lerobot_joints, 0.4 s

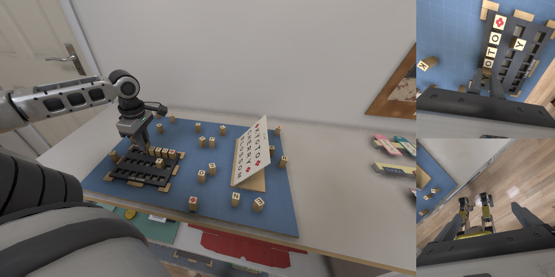R joints 125 52 -90 127 -56 99 -102, 290 -170 264, 0 0 -100, 0 -100 0, 110. L joints 114 101 -117 115 84 -89 -51, 300 465 63, 0 0 -100, -91 -42 0, 17. Torso joints 349. Base. Head 37 40. Camera 108 51 431, 61 46 -65, 60 -80 0
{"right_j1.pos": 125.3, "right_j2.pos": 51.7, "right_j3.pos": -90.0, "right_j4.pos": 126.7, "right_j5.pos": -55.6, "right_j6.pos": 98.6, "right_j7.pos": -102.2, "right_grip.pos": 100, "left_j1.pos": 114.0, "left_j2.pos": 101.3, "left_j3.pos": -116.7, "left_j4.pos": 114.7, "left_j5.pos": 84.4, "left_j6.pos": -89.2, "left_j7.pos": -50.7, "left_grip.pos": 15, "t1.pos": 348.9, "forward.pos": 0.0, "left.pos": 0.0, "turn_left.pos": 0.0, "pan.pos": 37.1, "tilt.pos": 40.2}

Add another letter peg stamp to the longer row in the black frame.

{"right_j1.pos": 125.3, "right_j2.pos": 51.7, "right_j3.pos": -90.0, "right_j4.pos": 126.8, "right_j5.pos": -55.6, "right_j6.pos": 98.5, "right_j7.pos": -102.2, "right_grip.pos": 100, "left_j1.pos": 116.4, "left_j2.pos": 101.6, "left_j3.pos": -122.1, "left_j4.pos": 114.5, "left_j5.pos": 82.7, "left_j6.pos": -86.8, "left_j7.pos": -50.6, "left_grip.pos": 0, "t1.pos": 349.4, "forward.pos": 0.0, "left.pos": 0.0, "turn_left.pos": 0.0, "pan.pos": 37.1, "tilt.pos": 40.2}
